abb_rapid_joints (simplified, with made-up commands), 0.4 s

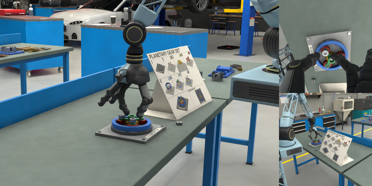R joints -48 31 -9 120 9 29 34, 482 364 954, 0 0 -100, 100 -2 0, 33, tips 0 -29 176, 30 125 157, 0 27 178, -30 123 159. Torso joints 566. Camera -345 1546 1351, 55 -81 -22, -82 -57 3
MoveAbsJ [-48.4,31.2,-9.0,119.9,9.3,29.4,33.6], v10, fine, tool0;
g_MoveTo 33.2;
Set_thumb [0.0,-29.3,176.2];
Set_index [30.3,125.0,156.7];
Set_middle [0.0,27.1,178.0];
Set_ring [-30.3,123.1,158.5];
Set_torso [566.1];

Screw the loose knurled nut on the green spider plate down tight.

MoveAbsJ [-41.9,31.0,-1.4,119.7,1.3,29.1,12.2], v80, fine, tool0;
g_MoveTo 22.6;
Set_thumb [0.0,-23.3,176.2];
Set_index [30.3,124.5,157.2];
Set_middle [0.0,22.1,178.0];
Set_ring [-30.3,124.7,157.4];
